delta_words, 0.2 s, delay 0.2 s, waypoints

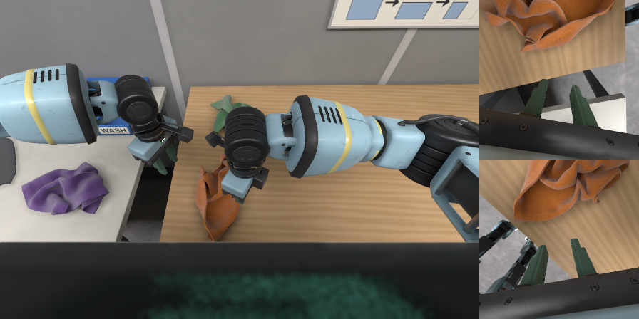R 12 468 271, 1 100 9, 46 -9 88, 36. L -188 472 354, 3 100 4, -46 5 -89, 35. Base. Head 0 52. Camera 1433, 0 79 62, 100 0 0

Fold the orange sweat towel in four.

R left 15 down 8 near 8 tipnear 1 cw 9 tipleft 1 close 4 L right 2 down 9 away 17 tipnear 2 cw 9 tipleft 1 B500500500
